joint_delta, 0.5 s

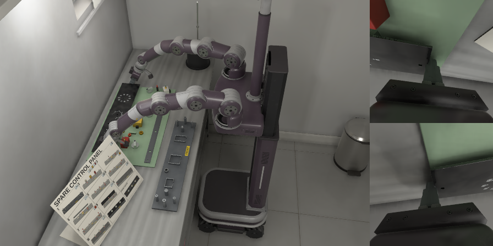R joints 13 82 3 41 12 26 -23, 707 -321 849, 47 -2 -88, 1 100 -1, 0. L joints 10 78 8 44 12 22 -20, 706 290 851, 48 1 -88, -1 100 1, 0. Torso joints 761. Base. Camera 27 1499 2309, 13 -71 -69, -99 -16 -3

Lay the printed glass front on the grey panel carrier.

R496385512576498530506500 L497385512574501531503500 B500500500
